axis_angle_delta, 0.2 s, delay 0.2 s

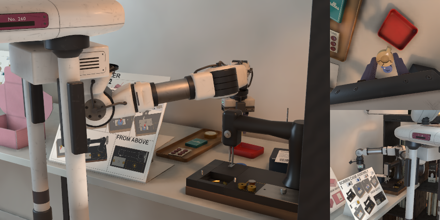R 840 112 960, -1 1 -100, 91 -41 -1, 43. Base. Camera -306 -1258 1505, 50 82 -26, 85 -52 0

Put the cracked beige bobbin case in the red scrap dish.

position: 6.2 1.5 -3.1; rotation: -0.09 -0.58 0.81 1.0; gripper: 3.3
base: 0.0 0.0 0.0
